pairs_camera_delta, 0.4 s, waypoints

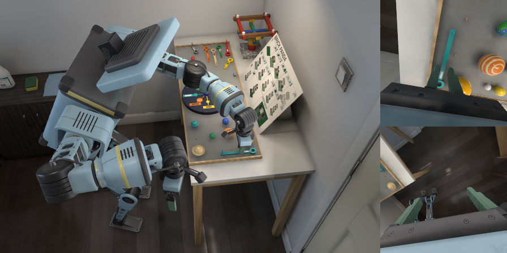R -42 204 1099, 3 63 77, -18 76 -62, 110. L 226 98 1536, 2 63 77, -10 -77 63, 21. Base. Camera 1299, -3 -63 -77

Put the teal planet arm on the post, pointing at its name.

L: position x=+1 y=+15 z=+17 | base forward=+0 left=+0 turn_left=+0.0
